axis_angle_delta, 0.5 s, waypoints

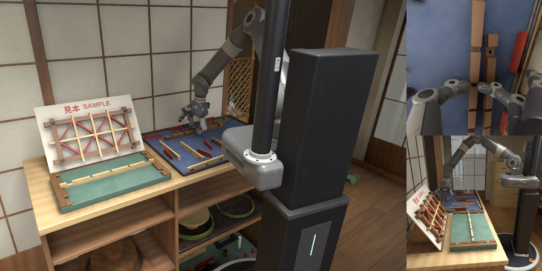R 685 57 825, 19 4 -98, 96 21 19, 11, tips 0 -18 158, 30 114 166, 0 16 160, -30 114 165. Base. Camera -650 575 1432, 84 -36 -41, -38 -93 3

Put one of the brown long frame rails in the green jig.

position: 0.0 0.0 1.1; gripper: 0.0; thumb: 0.0 1.5 -0.9; index: 0.0 -1.5 0.9; middle: 0.0 -2.2 -1.3; ring: 0.0 -1.5 0.9
base: 0.0 0.0 0.0
